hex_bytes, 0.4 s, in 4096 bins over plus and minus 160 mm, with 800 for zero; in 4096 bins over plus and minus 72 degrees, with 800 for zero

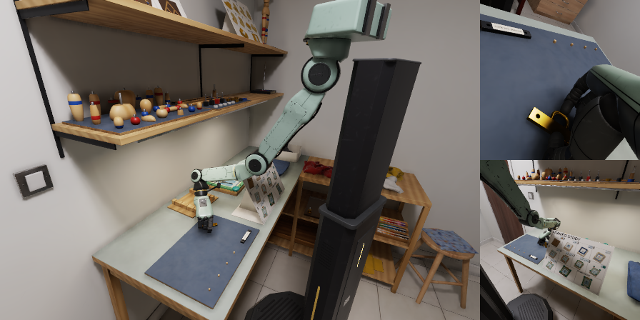R -142 733 896, 0 100 0, 26 0 -97, 19, tips 22 29 129, 23 81 131, 8 53 82, -13 50 73. Base. Camera 741, 1 38 93, 100 -3 0

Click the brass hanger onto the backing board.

7F17DD6AC80080080EF6B80081C7FB8007E67F68008027EA8008007EE800800800
